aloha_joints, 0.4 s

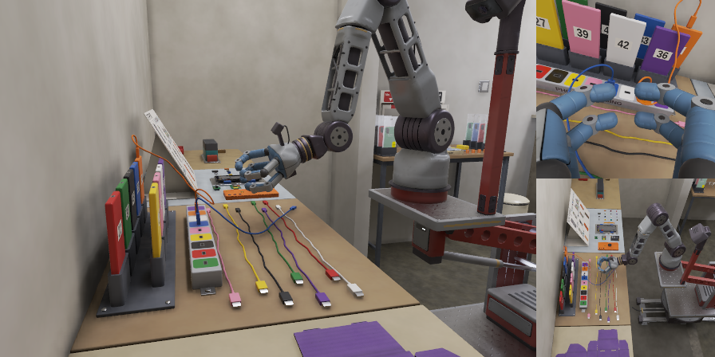R joints -19 27 140 17 -56 72, 872 124 125, 93 5 -36, 14 -96 23, 18, tips 18 -17 131, 18 17 131, -18 17 130, -18 -17 130. Torso joints 336. Base. Camera 1008 977 310, -23 -95 -21, -97 23 0
[-0.323, 0.475, 2.445, 0.305, -0.984, 1.255, 0.14, 0.018, -0.017, 0.131, 0.018, 0.017, 0.131, -0.018, 0.017, 0.130, -0.018, -0.017, 0.130, 0.336, 0.000, 0.000, 0.000]

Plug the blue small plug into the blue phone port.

[-0.156, 0.186, 2.410, 0.265, -0.103, 0.804, 0.15, 0.018, -0.016, 0.130, 0.018, 0.017, 0.131, -0.018, 0.017, 0.131, -0.018, -0.018, 0.130, 0.336, 0.000, 0.000, 0.000]
